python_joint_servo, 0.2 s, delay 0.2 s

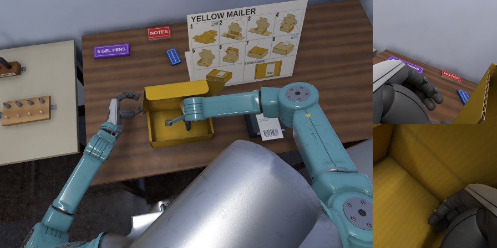R joints 74 14 -105 86 48 -67 89, 448 -26 805, -30 2 -96, 95 -4 -30, 40, tips 15 19 124, 21 74 125, 4 74 125. L joints 12 36 -32 105 14 -22 95, 512 134 905, 35 -83 -44, -92 -39 -1, 28, tips 15 -26 124, 21 -69 126, 5 -69 125. Torso joints 349. Base. Camera 113 44 1736, 33 -7 -94, -17 -99 1
right.servo_j([1.283, 0.246, -1.832, 1.496, 0.835, -1.170, 1.552])
right.gripper.move(0.040)
right.move_thumb(0.015, 0.019, 0.124)
right.move_index(0.021, 0.074, 0.125)
right.move_middle(0.004, 0.074, 0.125)
left.servo_j([0.216, 0.630, -0.567, 1.830, 0.239, -0.381, 1.657])
left.gripper.move(0.028)
left.move_thumb(0.015, -0.026, 0.124)
left.move_index(0.021, -0.069, 0.126)
left.move_middle(0.005, -0.069, 0.125)
torso.move(0.349)
base.move(0.000, 0.000, 0.000)

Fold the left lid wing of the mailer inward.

right.servo_j([1.268, 0.236, -1.839, 1.459, 0.859, -1.158, 1.523])
right.gripper.move(0.047)
right.move_thumb(0.015, 0.020, 0.124)
right.move_index(0.021, 0.088, 0.126)
right.move_middle(0.003, 0.076, 0.125)
left.servo_j([0.637, 0.781, -1.076, 1.673, 0.612, -0.140, 1.551])
left.gripper.move(0.033)
left.move_thumb(0.017, -0.022, 0.124)
